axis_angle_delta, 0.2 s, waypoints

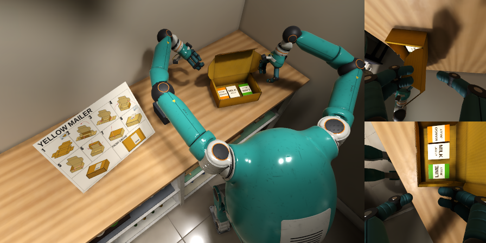R 484 -156 153, -7 22 -97, 100 1 -6, 45, tips 0 -32 132, 12 31 130, -12 31 131. L 635 135 174, -18 -74 -65, 98 -9 -17, 41, tips 0 30 135, 12 -28 130, -12 -29 131. Base. Camera -183 418 976, 52 -11 -85, -22 -98 0

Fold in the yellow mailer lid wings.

right position: 0.5 -9.3 3.3; rotation: 0.94 0.33 -0.01 8.9; gripper: 4.3; thumb: 0.0 0.1 -0.1; index: 0.0 -0.3 -0.1; middle: 0.0 -0.3 -0.1
left position: 0.2 0.0 0.1; rotation: -0.53 -0.41 0.74 0.5; gripper: 4.4; thumb: 0.0 0.3 -0.3; index: 0.0 -0.2 0.1; middle: 0.0 -0.2 0.1
base: 0.0 0.0 0.0
